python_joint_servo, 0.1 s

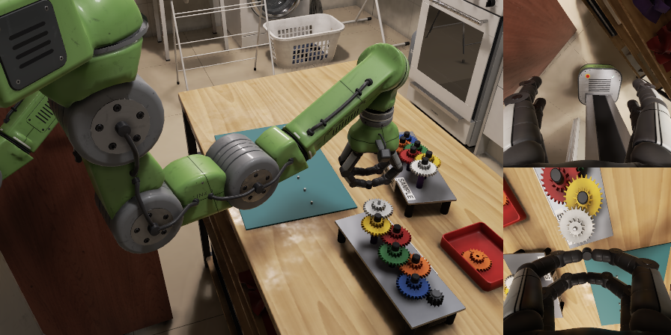R joints 31 4 70 41 116 152 -35, 487 -445 141, 0 0 -100, -49 87 0, 9, tips 18 -12 130, 18 13 131, -18 5 130, -18 -6 130. L joints -12 -47 81 84 105 165 -153, 362 138 106, 0 0 -100, 0 -100 0, 126, tips 18 74 147, 18 -74 147, -18 -74 147, -18 74 147. Torso joints 753. Base. Camera -285 -589 762, 70 37 -61, 44 -90 -4
right.servo_j([0.548, 0.065, 1.226, 0.708, 2.031, 2.661, -0.604])
right.gripper.move(0.009)
right.move_thumb(0.018, -0.012, 0.130)
right.move_index(0.018, 0.013, 0.131)
right.move_middle(-0.018, 0.005, 0.130)
right.move_ring(-0.018, -0.006, 0.130)
left.servo_j([-0.205, -0.818, 1.412, 1.470, 1.834, 2.875, -2.674])
left.gripper.move(0.126)
left.move_thumb(0.018, 0.074, 0.147)
left.move_index(0.018, -0.074, 0.147)
left.move_middle(-0.018, -0.074, 0.147)
left.move_ring(-0.018, 0.074, 0.147)
torso.move(0.753)
base.move(0.000, 0.000, 0.000)

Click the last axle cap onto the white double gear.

right.servo_j([0.599, 0.094, 1.201, 0.704, 2.026, 2.657, -0.576])
right.gripper.move(0.000)
right.move_thumb(0.018, -0.008, 0.128)
right.move_index(0.018, 0.007, 0.128)
right.move_middle(-0.018, 0.000, 0.127)
right.move_ring(-0.018, -0.001, 0.127)
